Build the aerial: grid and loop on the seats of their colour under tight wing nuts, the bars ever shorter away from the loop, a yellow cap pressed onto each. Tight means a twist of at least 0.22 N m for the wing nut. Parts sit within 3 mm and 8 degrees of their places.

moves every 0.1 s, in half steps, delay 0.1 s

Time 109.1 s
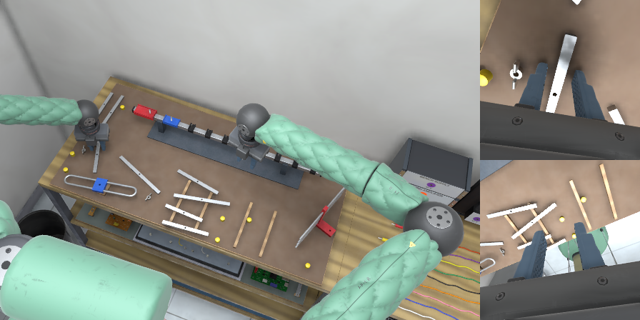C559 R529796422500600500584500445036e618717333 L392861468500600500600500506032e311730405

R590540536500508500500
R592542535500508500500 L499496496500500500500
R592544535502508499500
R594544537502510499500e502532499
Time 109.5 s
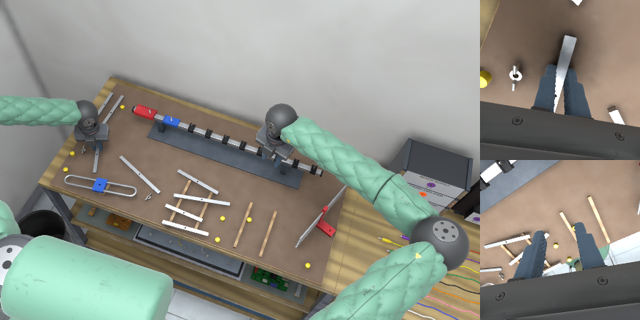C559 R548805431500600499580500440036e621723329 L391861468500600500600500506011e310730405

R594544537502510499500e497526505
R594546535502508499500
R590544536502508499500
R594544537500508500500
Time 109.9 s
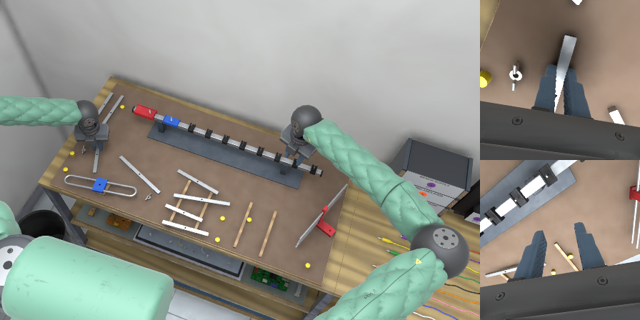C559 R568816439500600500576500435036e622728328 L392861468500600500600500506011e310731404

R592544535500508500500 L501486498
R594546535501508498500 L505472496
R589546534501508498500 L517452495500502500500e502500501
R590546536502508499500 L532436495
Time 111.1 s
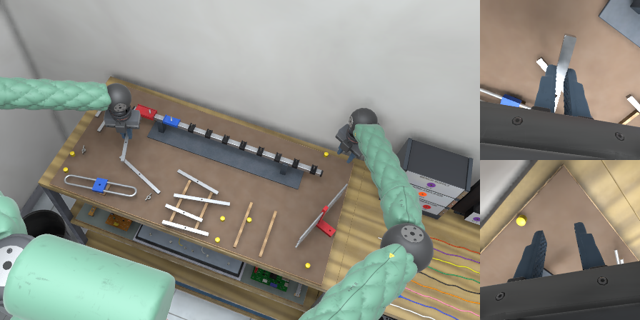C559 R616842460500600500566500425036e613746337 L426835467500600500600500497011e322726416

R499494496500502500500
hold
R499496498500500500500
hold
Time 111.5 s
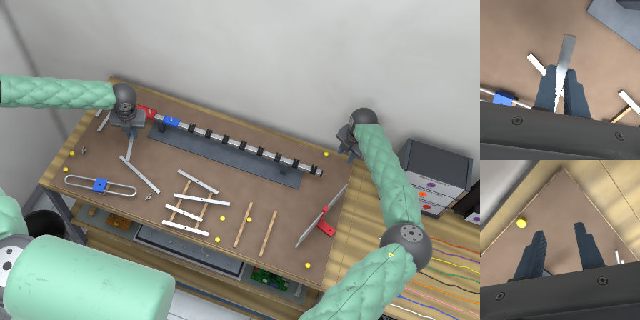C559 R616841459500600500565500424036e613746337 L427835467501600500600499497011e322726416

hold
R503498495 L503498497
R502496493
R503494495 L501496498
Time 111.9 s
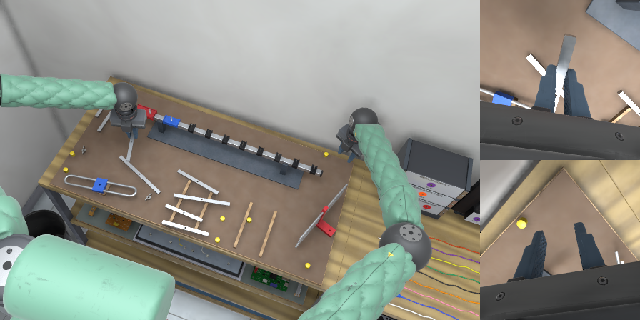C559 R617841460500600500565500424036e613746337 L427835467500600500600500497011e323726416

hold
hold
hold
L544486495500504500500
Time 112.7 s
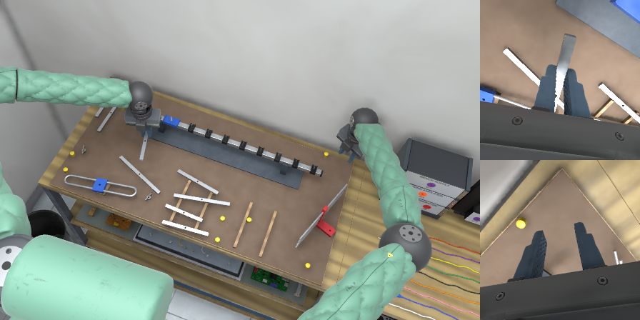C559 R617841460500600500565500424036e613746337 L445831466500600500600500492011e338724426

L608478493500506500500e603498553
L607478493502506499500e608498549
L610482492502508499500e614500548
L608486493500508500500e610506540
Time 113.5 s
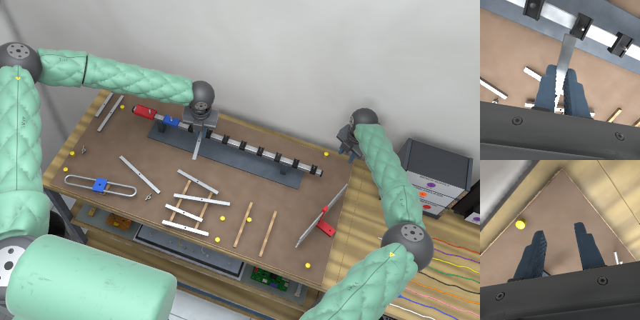C559 R617841460500600500565500424036e613745337 L493825465500600500598500481011e379722442

L610494492500508500500
L613490494499508498500e623514514
L610498490500506500500
L608500493502506499500
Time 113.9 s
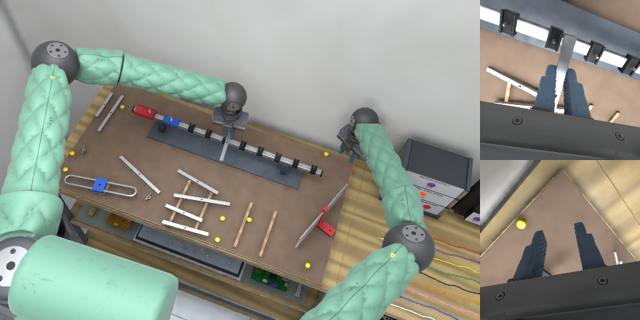C559 R617841460500600500565500424036e613745337 L517825464500600500597500476011e402723445

L608502493502508499500
L607504493502508499500e625528492
L607506493502508499500e623530486
L594510495501506498500e612532484
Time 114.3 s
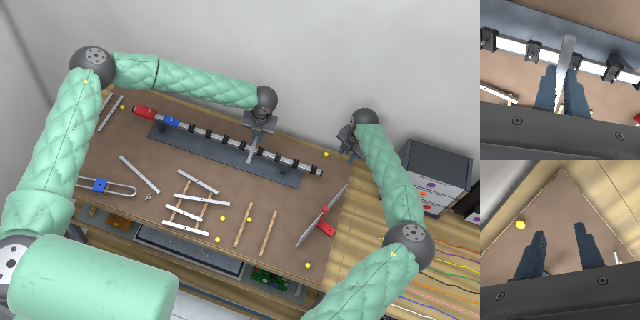C559 R617841459500600500565500424036e613745337 L540826463499600500596501471011e424727443

L579514493499506498500
L549516496
L524514497
L506506500
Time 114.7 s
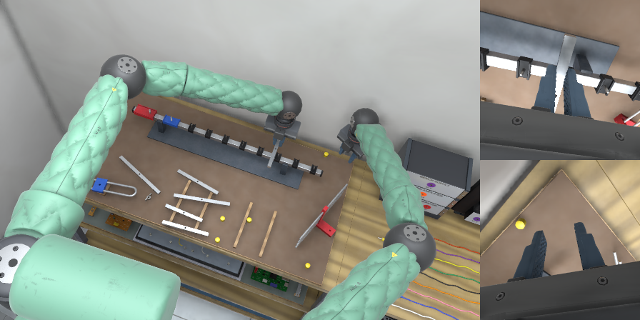C559 R617841459500600500565500424036e613745337 L555830462500600500594500467011e437731441

hold
hold
hold
hold
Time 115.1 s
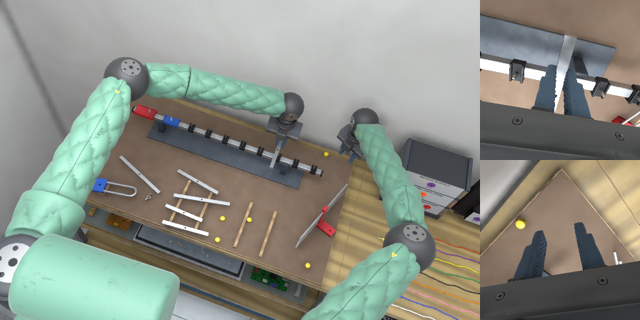C559 R617841459500600500565500424036e613745337 L556831462500600500594500467011e437731441

hold
R495496497 L495498497
R493494498 L493498498
L494496500
hold
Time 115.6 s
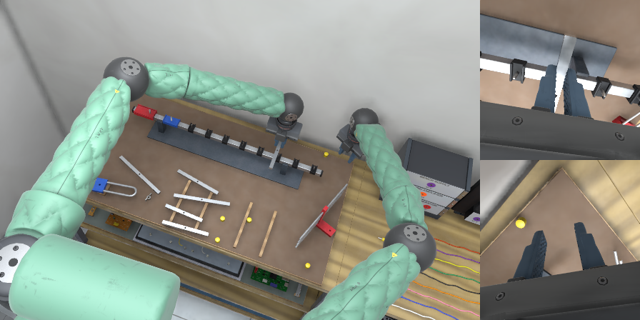C559 R617841459500600500565500424036e613745337 L555831462500600500594500467011e436731441

hold
hold
L503498497
L507498494
L508500493
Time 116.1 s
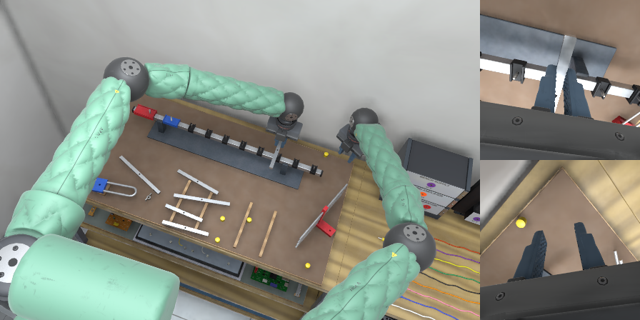C559 R617841459500600500565500424036e613745337 L556831462500600500595500467011e437731441

L508504493
L505508494
L499508498
L496510499
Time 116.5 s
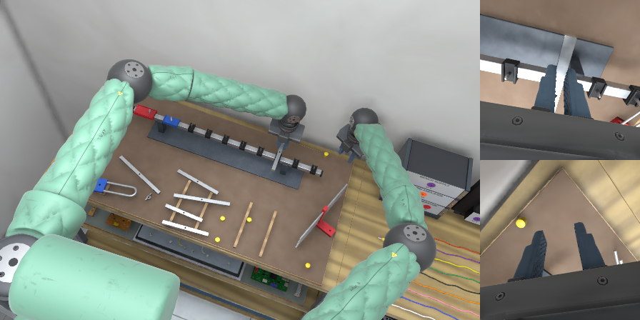C559 R617841459500600500565500424036e613745337 L558833461500600500595500467011e439733441

L496514499
L496520499
L496520499
L498512499
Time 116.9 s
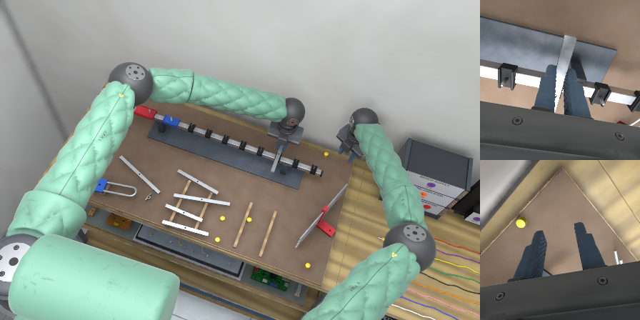C559 R617841459500600500565500424036e613745337 L557837461500600500594500467011e439735440

L501502498
L501500498
hold
L498498499
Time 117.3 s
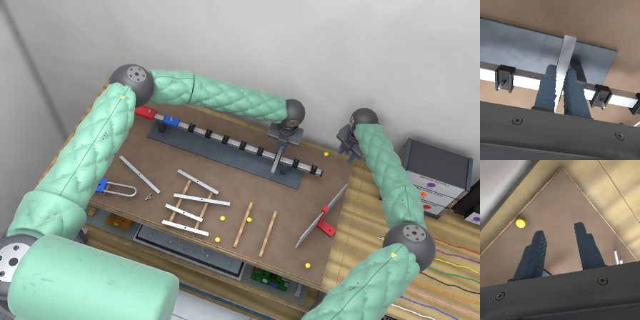C559 R617841459500600500565500424036e613745337 L558838461500600500594500467011e440736440

L496502499
R497494497 Le523512493
hold
hold
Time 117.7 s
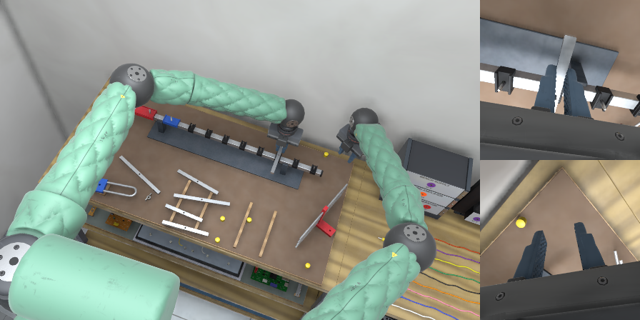C559 R617841459500600500565500424036e613744337 L558838461500600500595500467011e440735440

hold
L498498499500502500513
hold
hold
hold
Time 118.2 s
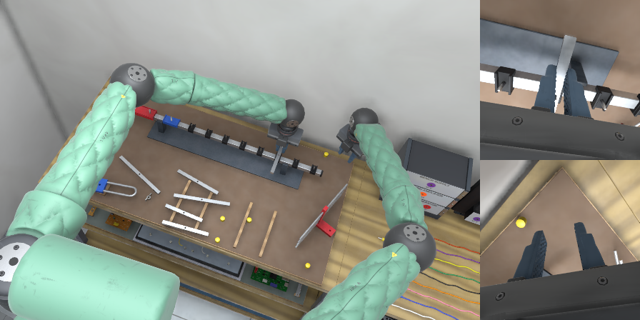C559 R617841459500600500565500424036e613745337 L558838461500600500594500466020e440735440

hold
hold
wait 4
R494496502501500498500 L498490499
R488494508503500497500 L498478499
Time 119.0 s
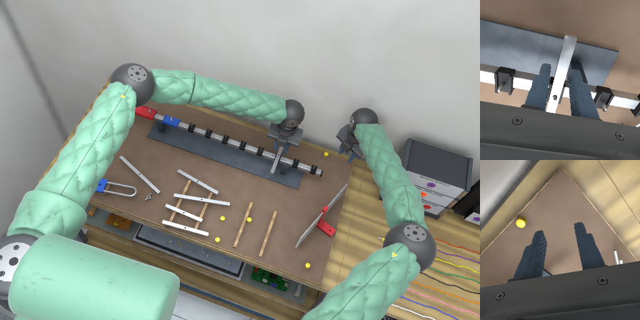C559 R616841459500600500565500424036e613744337 L557838461500600500594500466024e440735440

R476492518506500492500 L489462497500498500500
R463494530511500486500 L476448497500494500500
R453506539514500483500 L450446494500488500508
R451524539514500483500 L420458490500480500500e437480512
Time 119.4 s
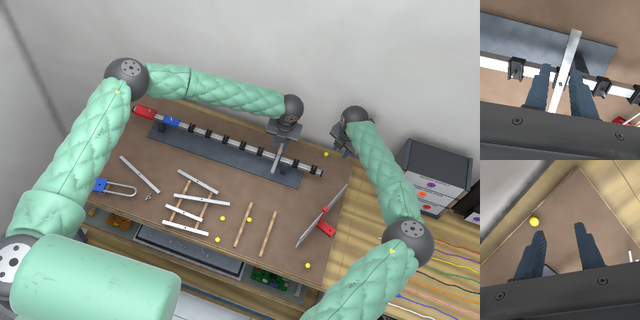C559 R610841466508599507565500424036e611743340 L553829461500600500596500471029e433730442

R456540536513500486500 L395472489500474500500e419480514
R471552523508500491500 L386488488500470500500e412488512
R486546510505500496500 L387500485500470500500
R496534499 L389508485498472501500
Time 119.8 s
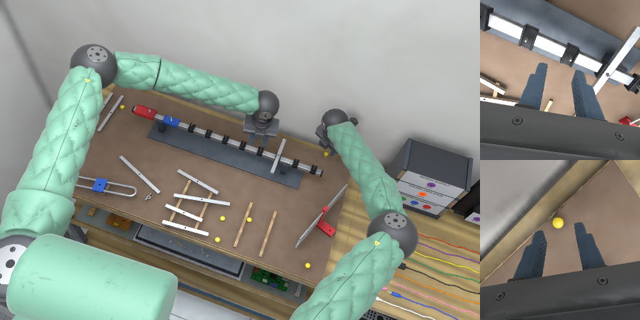C559 R604852471515598513565500424036e605749345 L530826458500600501600500491032e411724445

R499514498 L390510487498472501500
R501506496 L387516485501470502500e413512496
L387520484501470502500e417510493
L391520484500472500500e422512492
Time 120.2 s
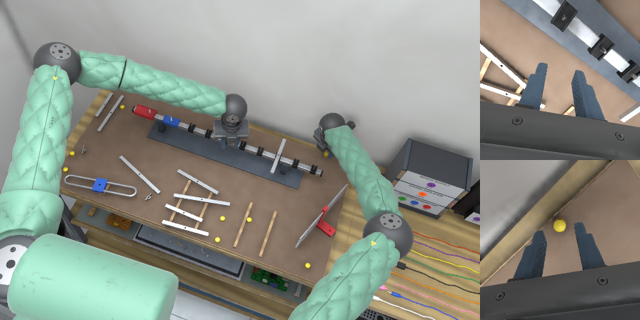C559 R603854471515598514565501424036e604750345 L506830456500600501599500513032e389724444

L392524486498472501500e421514488
L392524488500472500500e422516483
R501496498 L394526486501472502500e419516480
L394526486501472502500e422520477
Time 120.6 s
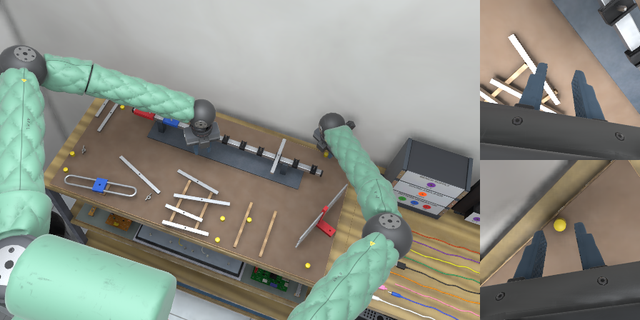C559 R603854471515598514565501424036e604750345 L482836454500600501594500533032e368726439

L391528484498472501500e421518473
L391530484500472500500e420518469
L392532486500472500500e426520468
L394534486500472500500e432520466
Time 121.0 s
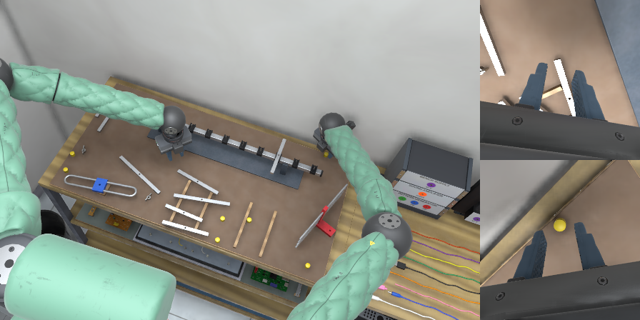C559 R603854471515598514565501424036e604751345 L459843451500600500586500552032e348728432

L394534486500472500500
L394534486500474500500
L400538486501476502500
L416534490501478502500
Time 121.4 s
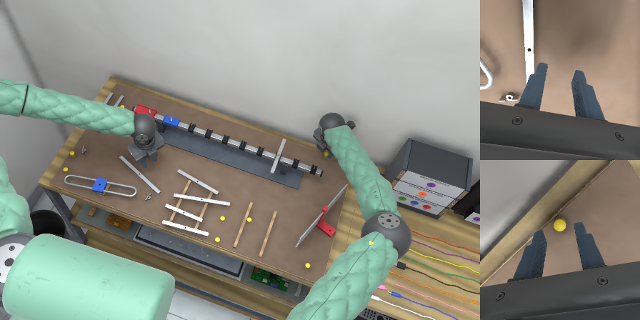C559 R603854471515598514565501424036e604750345 L437851449500600501574500568032e330732421

L439528491500484500500e476510482
L460520493500488500500e489504493
L482510495
hold
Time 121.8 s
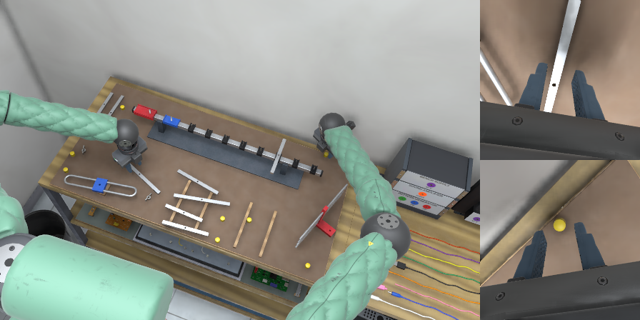C559 R603854471515598514565501424036e604751345 L427856448500600500567500574032e324733417

hold
L499496498
hold
R499500496499500498500 L501498498
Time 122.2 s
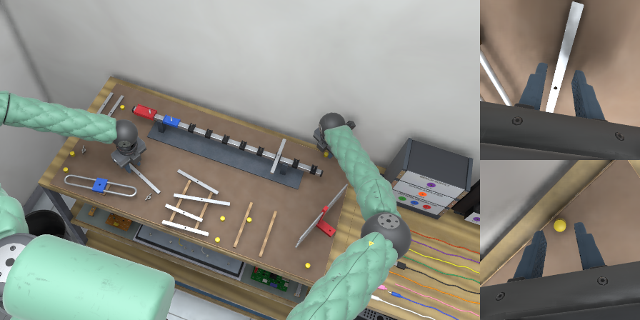C559 R603854472515598514565501424036e604751345 L427856448500600500567500574032e324733416

R501508498 L503504497
R501516498 L503512497
R503522497 L501518498
R501522496 L499516496
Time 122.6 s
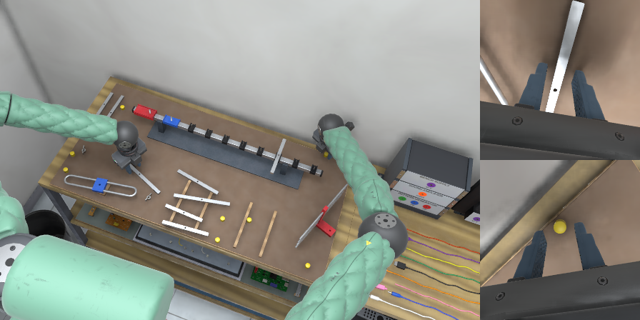C559 R604858472516598513565500424036e602753346 L427859448500600500567500574032e325734417

R501516496 L499510496
R499506496 L501504496
hold
hold
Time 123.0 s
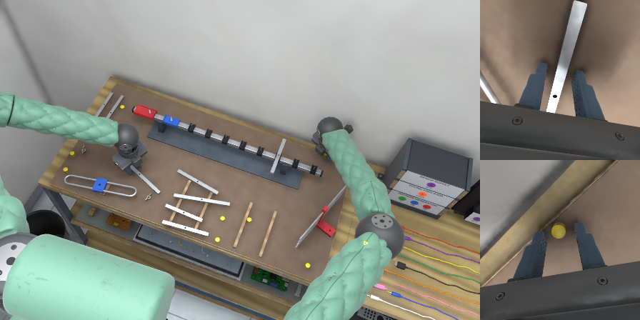C559 R603860471516598513565500424036e601755347 L427861447500600500567500574032e326735418

R501496498500500500464 L499496498500500500468
hold
hold
hold
hold
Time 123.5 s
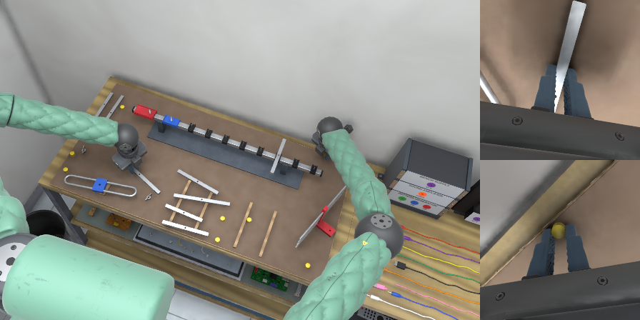C559 R603860472516598513565500424015e601755347 L427861448500600500567500574011e326735418

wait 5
L503496495
hold
hold
L501496498
hold
R501494496 L501494498
R501484496 L501486498
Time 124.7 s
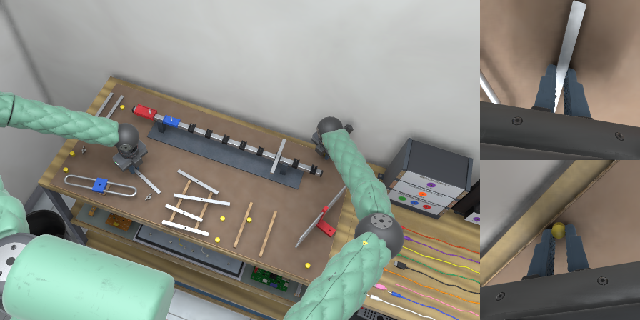C559 R603860472516598513565500424015e601755347 L427861447500600500567500574011e326735418

R499472496 L504472499500502500500
R494448495 L510448505500508500500
R487428491500502500500 L519428513500514500500e514478511
R470414484500508500500 L535418525500522500500e527472521
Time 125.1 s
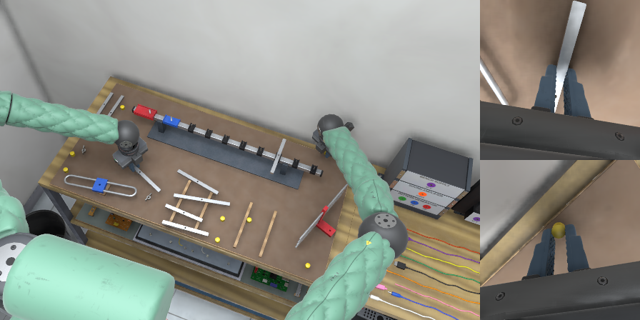C559 R603853471516598513565500424015e605748345 L429854449500600500570500571011e324732417

R448412478500514500500 L551416537501532502500e543472533
R429420473500520500500 L559422545501538502500
R418432470499522502500 L558434548500538500500
R409446467499524502500 L555448546500538500500
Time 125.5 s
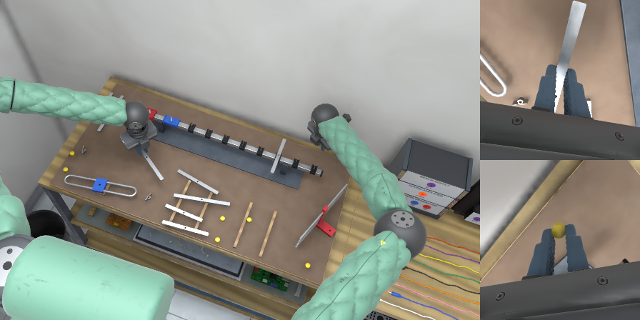C559 R590836467518598512556500417015e609737343 L439837457500600500585500552011e332726422

R404454464498524501500e486498515 L557454546500538500500e566484541
R399466461500526500500e478484523 L559458545500538500500e573484541
R401474462501526502500e470480532 L560462547500538500500e572486537
R409480467501524502500 L559468545502540499500e576492538
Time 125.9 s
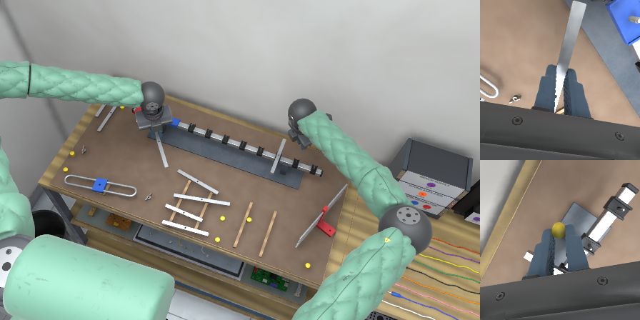C559 R570828460519598509540500408015e608731345 L452828468500600500596500527011e343722429

R420494469500520500500 L560472547502540499500
R450502479500514500500 L557478546500538500500
R473504487500508500500 L557482546500538500500
R487506491 L559492545502538499500
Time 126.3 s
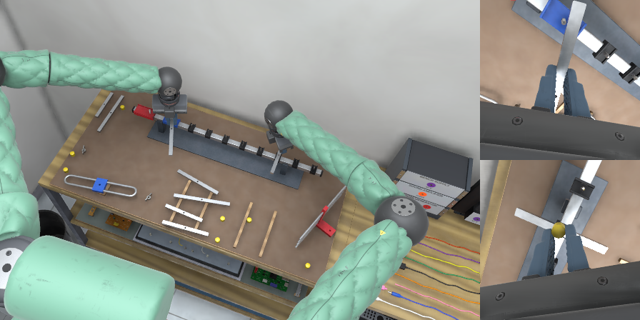C559 R556827455520598506527500404015e605731347 L464824478500600499600500498011e356721435

L557500544502536499500e582508530
L549512538502532499500
L538524530502526499500
L522530517500516500500
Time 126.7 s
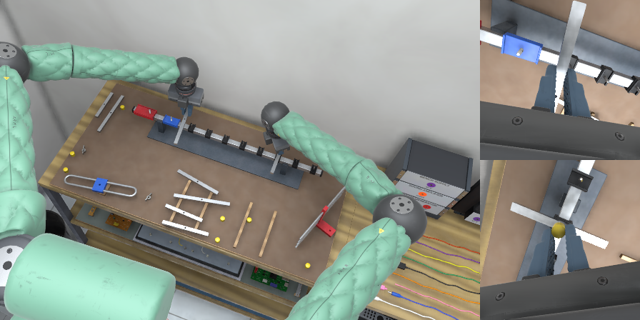C559 R555828455520598506527500404015e605731348 L475826488500600500596500472011e368723439

L510522505500508500500
L502512499
hold
hold
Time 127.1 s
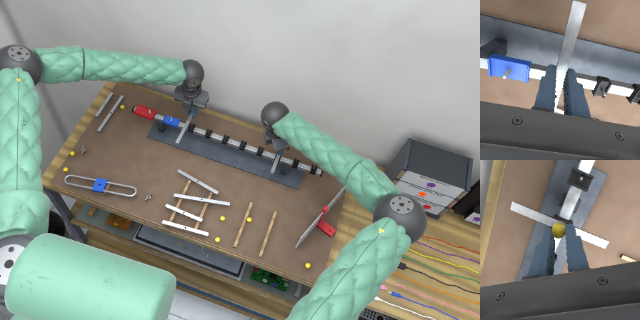C559 R555828455520598506527500404015e605731348 L477830490500600500594500467011e370725440

hold
hold
hold
R501498496
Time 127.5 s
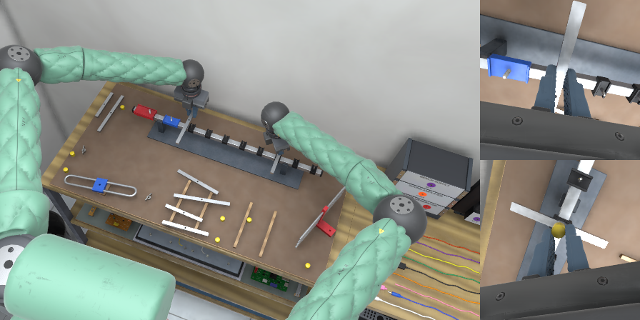C559 R555828455520598506527500404015e605731347 L478830490500600500594500467011e370725440

R503498495
hold
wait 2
R497502497 L507498494
R495508497 L510500493
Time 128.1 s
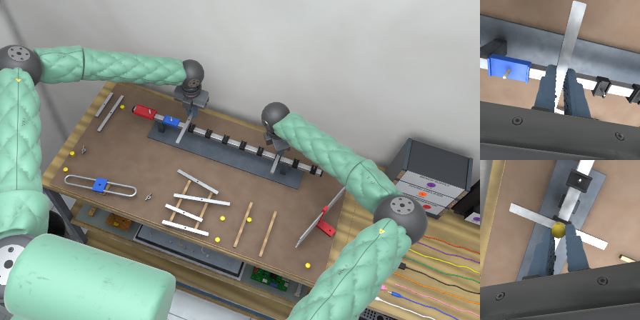C559 R555828454520598506527500404015e605731347 L477830490500600500594500467011e371725440

R495512497501502502500 L512502492
R495510497 L511504495
R497510497500500500500 L507506494
R499510496 L501506496
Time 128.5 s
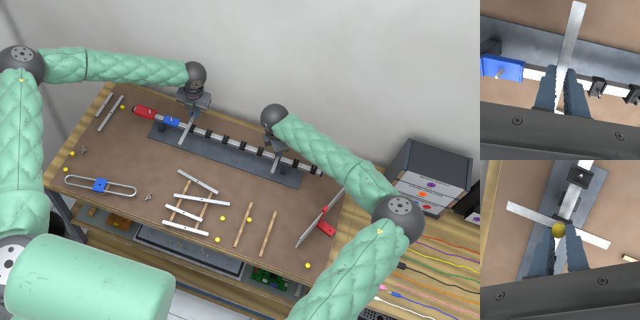C559 R554831455520598506526500403015e604733348 L480832489500600500594500467011e373726440

R501508496 L499510496
R501508496 L499514498
R501510496 L499520498e527518507
R501510498 L498520499e529516506
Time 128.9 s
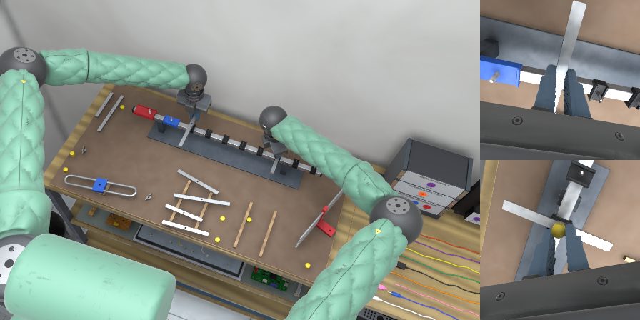C559 R554833454520598506526500404015e604735348 L480835489500600500594500467011e373727441

R501506498 L501510498
L505500494
L505498494
L503492497
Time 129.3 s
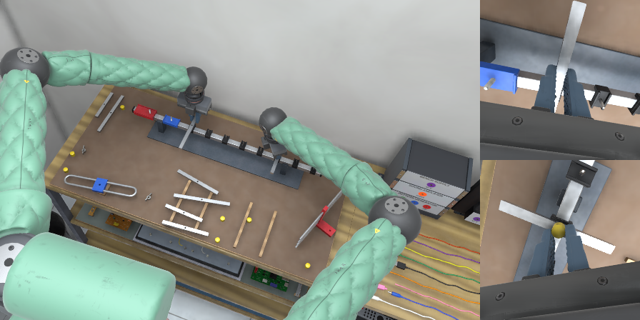C559 R554835454520598506526500404015e603734349 L480838489500600500594500467011e374728441

L501496498
L499500496
L499500496
hold
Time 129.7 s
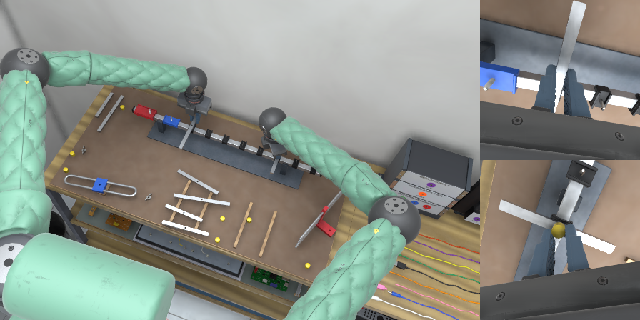C559 R554835454520598506526500404015e603734349 L480838489500600500594500467011e374728441

hold
R501498498500500500512 L499496498501500502513
hold
hold
hold
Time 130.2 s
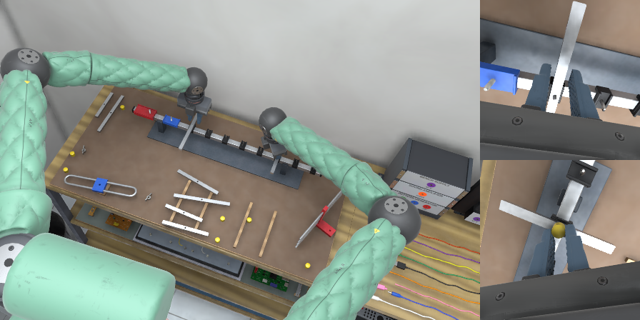C559 R554835455520598505526500404027e603735349 L480838489499600500594501467024e375728441

R501496496 L501496496
hold
hold
hold
R501492498 L501490498
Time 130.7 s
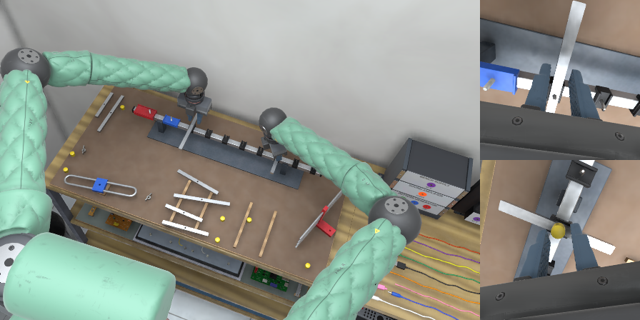C559 R554835454520598506526500404027e604734348 L480838489499600500594501467024e374728441

R501482498 L501480498
R496468495501502502500 L493466492502504499500
R488456493501506502500 L480452483500510500500
R469456486501512504505 L462450470500518500540
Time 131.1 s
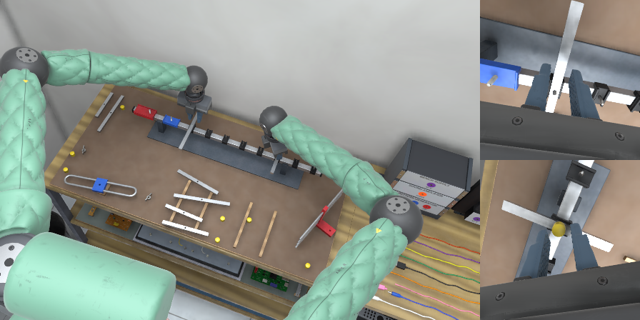C559 R553831454519598505525500403027e604732348 L479834488500600501594501465024e370725440

R446468479502518506500e485506513 L445460456500528500540e452486485
R427486472502526508500e478518519 L432476445500536500539e444490481
R414502469503532510500 L427486442500540500500e441496478
R411516468503534510500 L427494442498538501500
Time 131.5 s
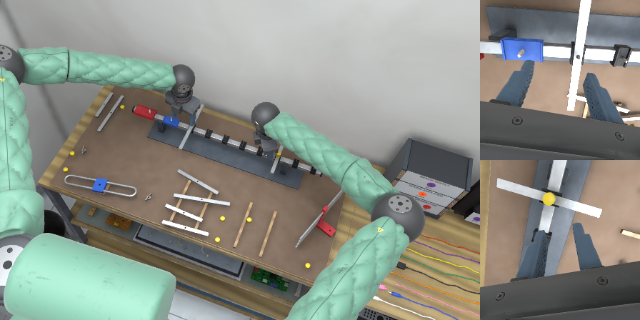C559 R541826450516599504510503401032e603732349 L466827479500600501584500446068e355721434

R409526467503534510500 L427498442499538502500
R409530467503534510500 L429502442501538502500
R411536466501534510500e462542526 L428508440500538500500e441508470
R409540467501534510500 L425510439498540501500e445506468
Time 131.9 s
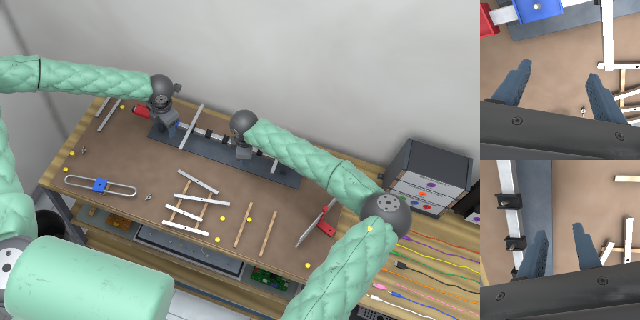C559 R522832443510599503484504401032e598739353 L451827467500600501565501424068e338723426

R411542468500532508500 L426510441498538501500e446510466
R415550467500532508500 L429516442500538500500e443514463
R418550470500532508500 L429516442500538500500e442514459
R427552474500528508500 L426518441501538502500e446512458
